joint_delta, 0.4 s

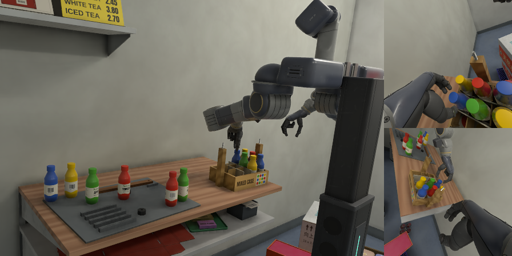R joints 92 63 -59 84 89 -93 -54, 390 -482 249, 0 0 -100, 78 63 0, 38, tips 15 21 124, 24 73 125, 7 73 125, -9 40 66, -21 39 60. L joints -16 72 -74 48 56 -53 18, 546 -227 168, -1 -2 -100, -67 75 -1, 40, tips 16 -19 124, 24 -75 126, 6 -74 125, -10 -42 59, -22 -41 54. Torso joints 700. Base. Camera -504 1070 564, 72 -67 -19, -67 -74 8

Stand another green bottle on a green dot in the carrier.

R500501501501501499502501t500500500i500499500m500499500r500500499l500500499 L621537503653516409532501t499500500i499500500m500499500r500501505l500501504 T499 B500500500
